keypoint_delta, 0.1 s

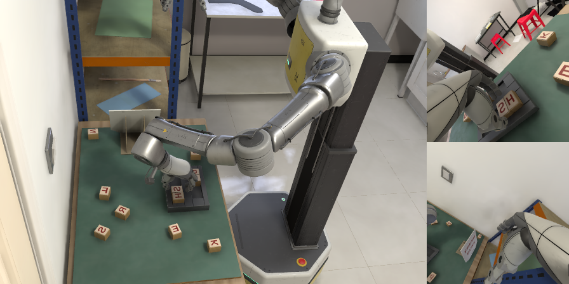R -22 656 1363, 0 100 0, -99 0 -11, 104, tips 9 -10 133, 25 112 135, 7 113 135, -11 113 131. L 0 1154 1053, -4 98 20, -99 0 -16, 50, tips 13 -17 134, 25 -84 135, 7 -83 136, -11 -45 65. Base. Camera 1223, 7 66 74, 99 -10 0

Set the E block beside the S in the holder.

R500500500 L501480498495501494503500502t500500500i500500500m500499500r500501506 B500500500
